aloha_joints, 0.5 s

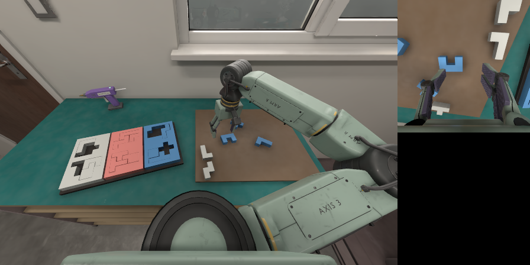R joints 78 99 -75 122 -74 97 -147, 605 -104 86, 0 1 -100, -22 98 1, 76. Torso joints 593. Base. Head 0 50. Camera 233 0 518, 64 0 -77, 0 -100 0
[1.360, 1.727, -1.317, 2.126, -1.295, 1.691, -2.558, 0.63, 0.593, 0.000, 0.000, 0.000, 0.001, 0.875]

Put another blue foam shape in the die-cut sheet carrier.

[1.414, 1.698, -1.345, 2.099, -1.342, 1.695, -2.647, 0.63, 0.593, 0.000, 0.000, 0.000, 0.003, 0.873]
